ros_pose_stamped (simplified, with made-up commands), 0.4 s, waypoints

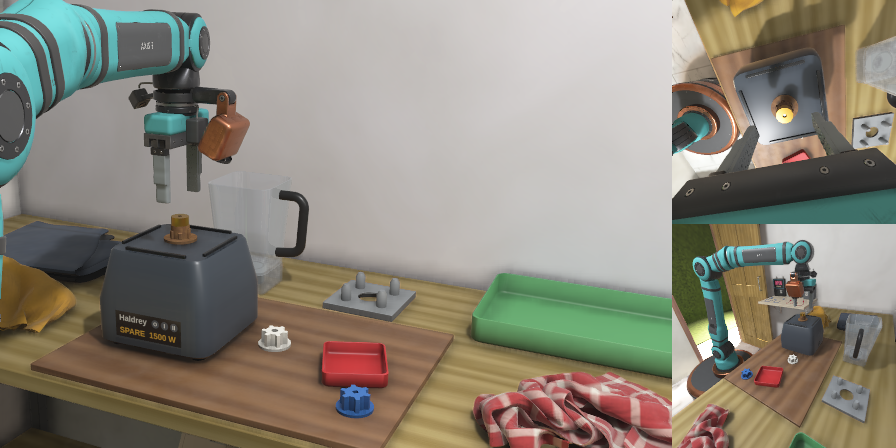R 711 -108 253, -1 0 -100, 92 -38 -1, 75. Camera -452 -322 539, 96 -3 -28, -2 -100 3
pose: {position: {x: 0.7111, y: -0.1077, z: 0.2526}, orientation: {x: -0.831, y: -0.556, z: 0.001, w: 0.003}}
gripper: {position: 0.0747}

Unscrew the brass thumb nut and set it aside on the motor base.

pose: {position: {x: 0.7114, y: -0.1078, z: 0.2315}, orientation: {x: -0.879, y: -0.476, z: 0.000, w: 0.001}}
gripper: {position: 0.0357}
